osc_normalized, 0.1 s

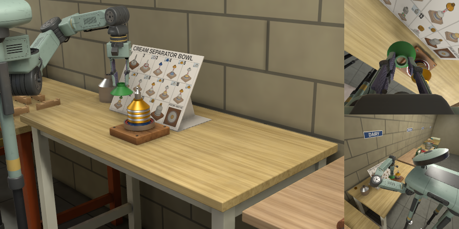R 567 -109 181, 0 0 -100, 71 -70 0, 31. Base. Camera -437 -1724 645, 58 75 -31, 79 -62 -3

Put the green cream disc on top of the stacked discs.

[-0.011, -0.099, 0.090, 0.000, 0.000, 0.000, 0.67, 0.000, 0.000, 0.000]
